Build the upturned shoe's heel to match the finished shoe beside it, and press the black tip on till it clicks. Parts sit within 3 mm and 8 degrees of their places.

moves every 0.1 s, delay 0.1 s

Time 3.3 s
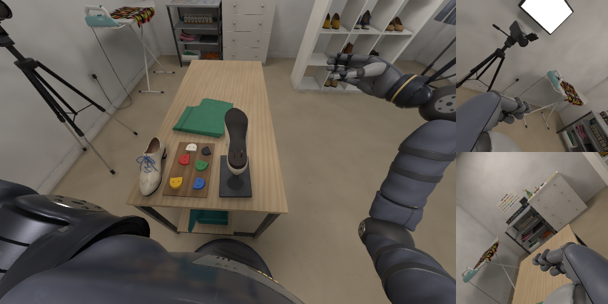C552 R569546355408512538538499592096t515488623i521606624m504606625r487607622l472604602e597606266 L427499368521518596597488481096t515512623i521394624m504394625r487393622l472396602e381510272

hold
R500498500 L500498500
R500494500e500494500 L500494500e500494500
R500489500e500489499 L500489500e500489500
R500485499e500484499 L500484499e499484500
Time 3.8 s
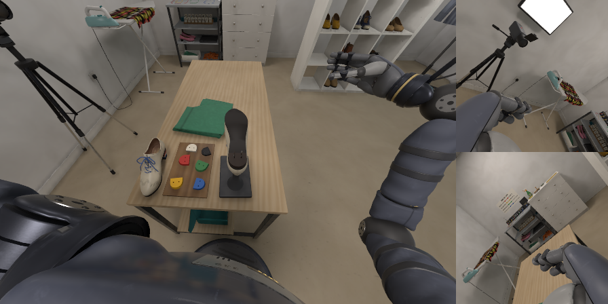C552 R569545355408512538538499592096t515488623i521606624m504606625r487607622l472604602e597607267 L427499368521518596597488481096t515512623i521394624m504394625r487393622l472396602e381511272

R500480499e500481500 L500480499e500480500
R500475500e501477502 L500475500e501477499
R500475500e501477503 L500474500e501477499
R500478500e500479501 L500478500e501479500
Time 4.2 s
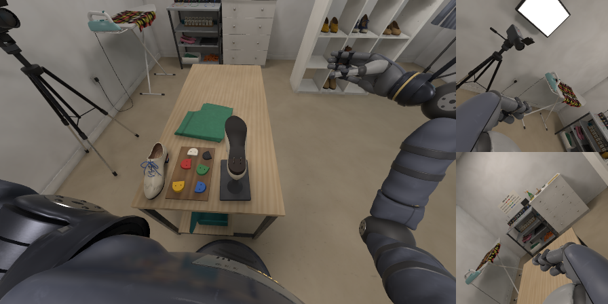C552 R569544355408512538538499592096t515488623i521606624m504606625r487607622l472604602e597605267 L427497368521518596597488481096t515512623i521394624m504394625r487393622l472396602e381509272

R500480500e500480500 L500481500e500480500
R500480500e500480500 L500481500e500480500
R500481500e500481499 L500481500e500481500
R500480500e500480500 L500480499e500481500
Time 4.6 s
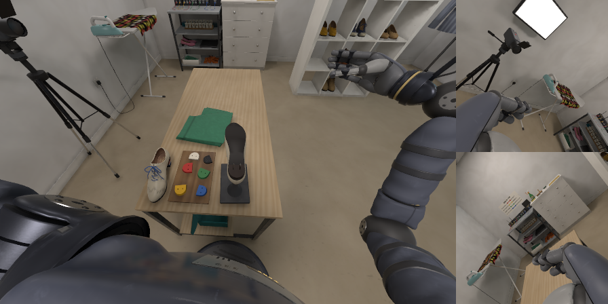C552 R569544355408512538538499592096t515488623i521606624m504606625r487607622l472604602e597606267 L427497368521518596597488481096t515512623i521394624m504394625r487393622l472396602e381510272

R500481500e500481500 L501481499e500481500
R500482500e500482499 L500482500e500481500
R500481500e500481499 L500481500e500481500
R500480499e500480500 L500480500e500480500
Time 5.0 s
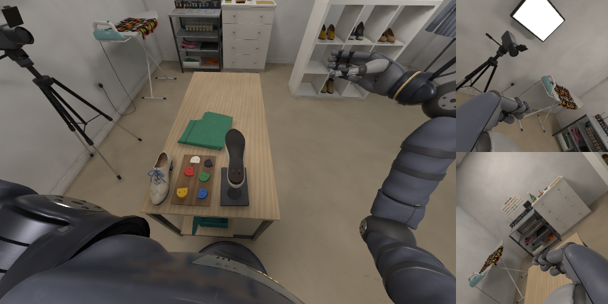C552 R569544355408512538538499592096t515488623i521606624m504606625r487607622l472604602e597606267 L427498368521518596597488481096t515512623i521394624m504394625r487393622l472396602e381510272

R500480499e500480500 L500480500e500480500
R500481500e499481500 L500480500e500481500
R500480500e500480500 L500480500e500481500
R500480500e500480500 L500481500e500481500
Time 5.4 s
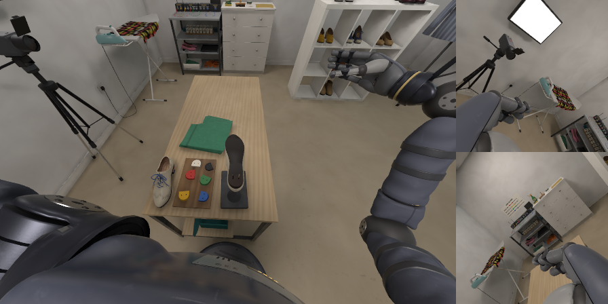C552 R569544355408512538538499592096t515488623i521606624m504606625r487607622l472604602e597606267 L427497368521518596597488481096t515512623i521394624m504394625r487393622l472396602e381510272

R500480500e500481500 L500481500e500481500
R500481500e500481500 L500481499e500481500
R500483500e499482499 L500482499e499482501
R500487500e498484496 L500486500e498483502
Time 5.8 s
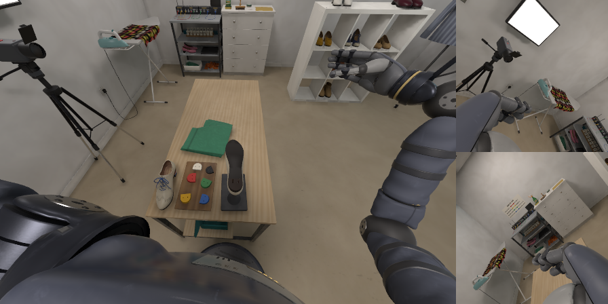C552 R569544355408512538538499592096t515488623i521606624m504606625r487607622l472604602e597605267 L427498368521518596597488481096t515512623i521394624m504394625r487393622l472396602e381509272

R500492500e499490497 L500492500e499489501
R500497499e499497499 L500497500
hold
hold
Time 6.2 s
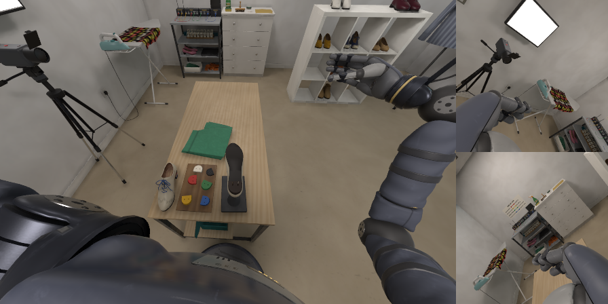C552 R569546355408512538538499592096t515488623i521606624m504606625r487607622l472604602e597606266 L427500368521518596597488481096t515512623i521394624m504394625r487393622l472396602e381510272

hold
R500499500
hold
Li499500500m500508500r500503501
Li497500500m500530494r500525500l501510505
Li495500500m501553474r501555484l504540505
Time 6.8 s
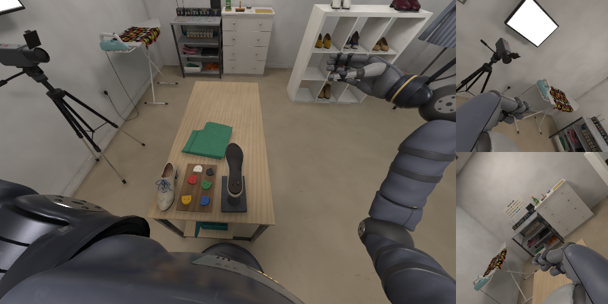C552 R569546355408512538538499592096t515488623i521606624m504606625r487607622l472604602e597606266 L427499368521518596597488481096t515512623i521394624m504399625r487396622l472396602e381510272

Li495500500m502550454r502558458l507562483
Lm502529458r502537446l506551456
Lm501509476r501512463l503523457
Lr501501485l500502474
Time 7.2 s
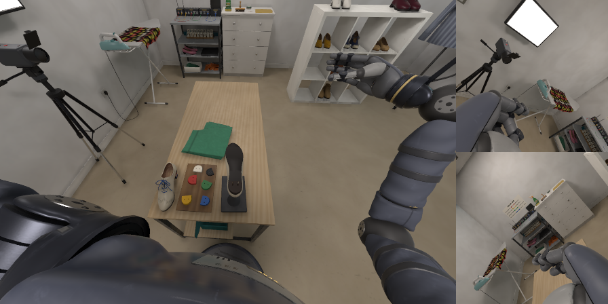C552 R569546355408512538538499592096t515488623i521606624m504606625r487607622l472604602e596606266 L427499368521518596597488481072t515512623i515395624m506456579r489460574l479462576e381510272

Lm500500497l500500494
Lm500500499r500500498l501500498
Lr500500499l501500498
Ll501500498
Ll500500499
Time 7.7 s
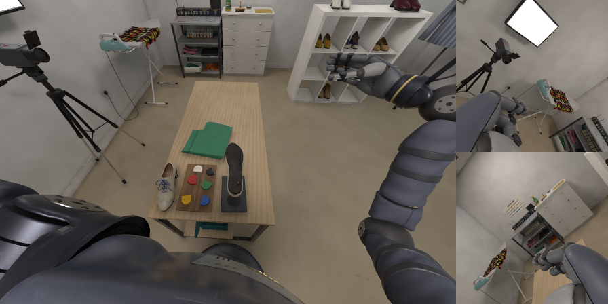C552 R569546355408512538538499592096t515488623i521606624m504606625r487607622l472604602e596606266 L427499368521518596597488481072t515512623i515395624m506456575r490460566l479462560e381510272

Ll500499499
hold
B500500507
B500500519
B500500534
R497499500 L497500499 B500500546
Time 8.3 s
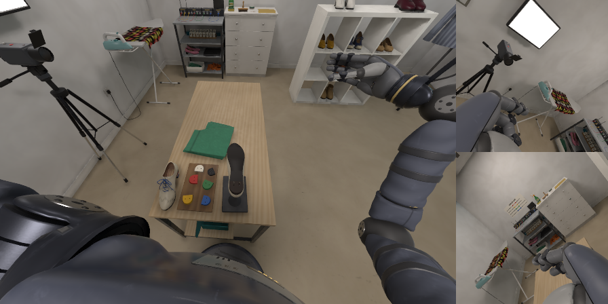C552 R569546355408512538538499592096t515488623i521606624m504606625r487607622l472604602e595606268 L427499368521518596597488481072t515512623i515395624m506456575r490460566l479461559e379510270

B500500557
R497499501 L497500499 B500500565
B500500570
B500500571
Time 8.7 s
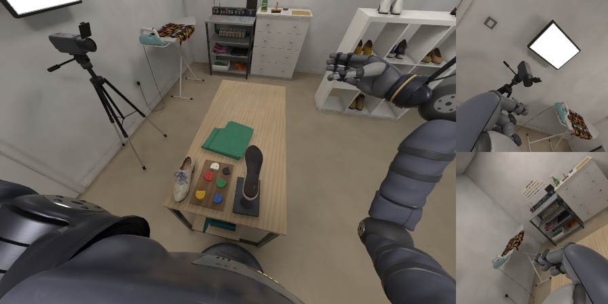C552 R569546355408512538538499592096t515488623i521606624m504606625r487607622l472604602e595606269 L427499367521518596597488481072t515512623i515395624m506456575r490460566l479461559e379511269

B500500570
B500500566
B500500559
R501500499 B500500550
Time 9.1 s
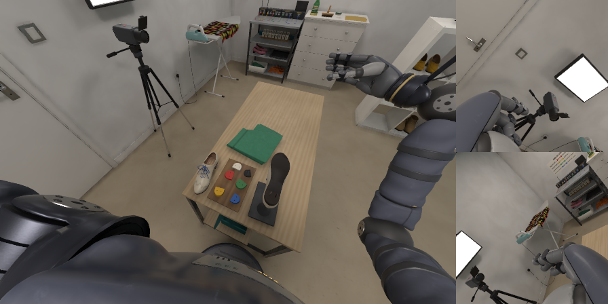C552 R569545355408512538538499592096t515488623i521606624m504606625r487607622l472604602e595606269 L427499367521518596597488481072t515512623i515395624m506456575r490460566l479461559e379511270

B500500538
L502500500 B500500524
R503500499 L503500500 B500500510
L504499501
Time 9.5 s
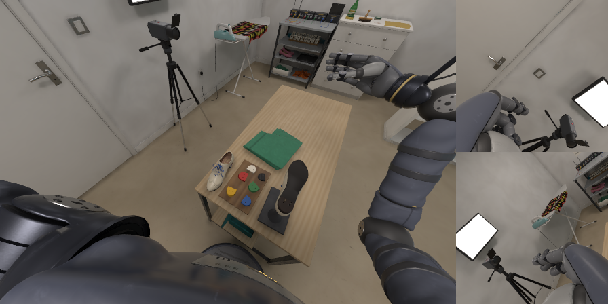C552 R569545355408512538538499592096t515488623i521606624m504606625r487607622l472604602e597606267 L427499368521518596597488481072t515512623i515395624m506456575r490460566l479461559e381511272

hold
L501500500
hold
hold
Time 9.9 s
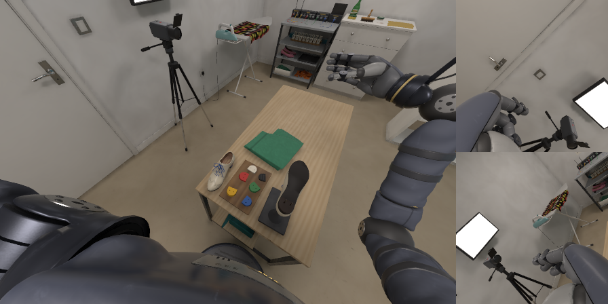C552 R569546355408512538538499592096t515488623i521606624m504606625r487607622l472604602e596606267 L427499368521518596597488481072t515512623i515395624m506456575r490460566l479461559e380510272

hold
hold
hold
R500502500 L500502500
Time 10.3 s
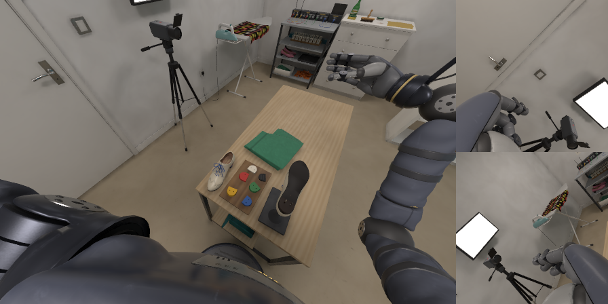C552 R569546355408512538538499592096t515488623i521606624m504606625r487607622l472604602e597606267 L427499368521518596597488481072t515512623i515395624m506456575r490460566l479461559e381510272

R500507500e500507500 L500507500e500507500
R500514500e500515501 L500514500e500515500
R500520500e500520500 L500520500e500520500
R500524500e499523498 L500525500e499522500
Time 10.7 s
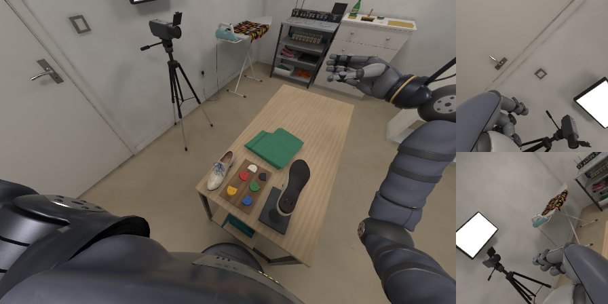C552 R569546355408512538538499592096t515488623i521606624m504606625r487607622l472604602e597606267 L427500368521518596597488481072t515512623i515395624m506456575r490460566l479461559e381510273

R500525500e499523498 L500525500e499522500
R500521500e500521499 L500521500e500521500
R500520500e500520500 L500520499e500521501
R500520500e500520500 L500520499e500520500
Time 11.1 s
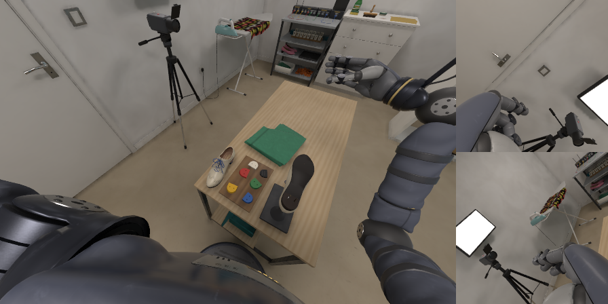C552 R569547355408512538538499592096t515488623i521606624m504606625r487607622l472604602e596607266 L427501368521518596597488481072t515512623i515395624m506456575r490460566l479461559e380511273

R500520500e500520500 L500519500e500519500
R500518499e500519500 L500518500e501519500
R500518499e500519500 L500519500e500519500
R500518500e500518501 L500518500e500518500
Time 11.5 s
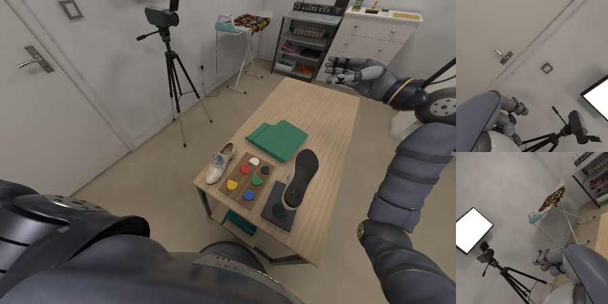C552 R569547355408512538538499592096t515488623i521606624m504606625r487607622l472604602e596607266 L427501368521518596597488481072t515512623i515395624m506456575r490460566l479461559e380511273

R500518500e500519500 L500518500e500518500
R500517500e501518501 L500517500e501518500
R500512500e502515503 L500512500e502516499
R500505500e501507503
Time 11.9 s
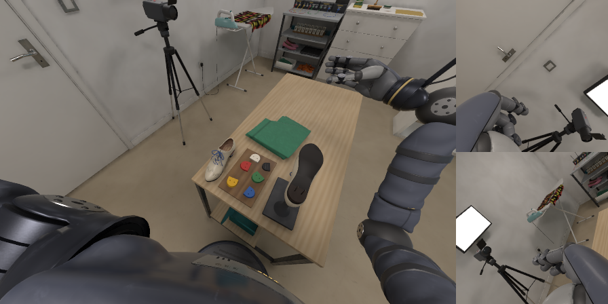C552 R569547355408512538538499592096t515488623i521606624m504606625r487607622l472604602e596607266 L427501368521518596597488481072t515512623i515395624m506456575r490460566l479461559e380511273

L501501499
hold
hold
hold
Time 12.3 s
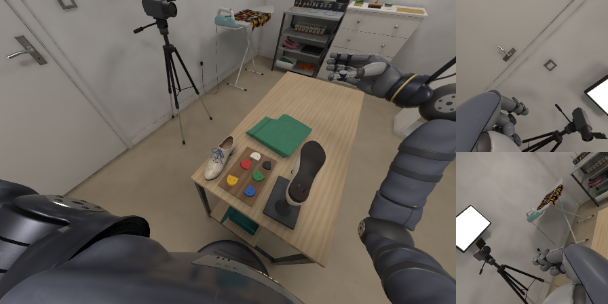C552 R569545355408512538538499592096t515488623i521606624m504606625r487607622l472604602e596606267 L427499368521518596597488481072t515512623i515395624m506456575r490460566l479461559e381510272

hold
Rm500499500 L500500500
Ri498500500m500485500r500492501l500499501
Ri496500500m500453485r500462496l502480507
Ri495500500m501445465r502437471l505448498
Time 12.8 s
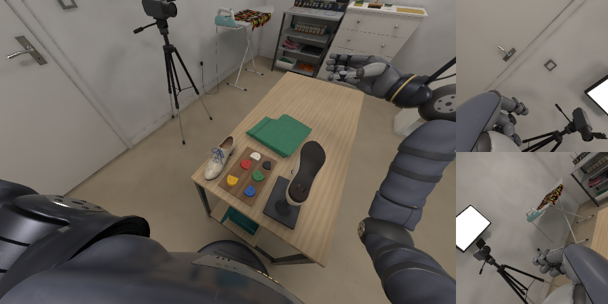C552 R569546355408512538538499592092t515488623i519606624m504585623r487592623l472599605e596606267 L427500368521518596597488481072t515512623i515395624m506456575r490460566l479461559e381510272

Rm502459453r502447450l507438471
Ri498500500m502483465r502475452l505460452
Rl502487464
Rl500500483
